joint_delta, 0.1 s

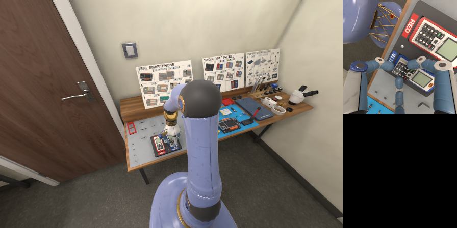R joints 2 18 0 120 0 57 -2, 379 -12 30, -25 1 -97, 97 -1 -25, 35, tips 0 -23 131, 23 12 132, -24 12 132. Torso joints 382. Base. Camera 18 124 648, 69 -23 -69, -32 -95 0

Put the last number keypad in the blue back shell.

R503508501493503505492485t500500500i497500499m504500498
